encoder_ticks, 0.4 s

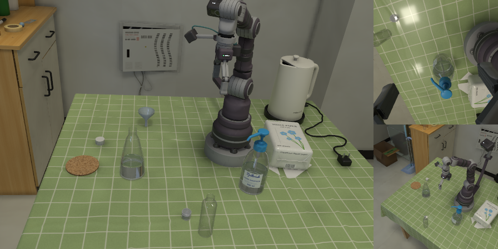R joints -51 1 6 72 -1 106 58, 110 171 328, 0 0 -100, 0 -100 0, 92. Camera 310 964 680, -14 -85 -50, -99 11 9
1465,2063,2117,2872,2041,3256,2708,92

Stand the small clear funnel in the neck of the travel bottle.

1491,2040,2096,2919,2049,3233,2653,92
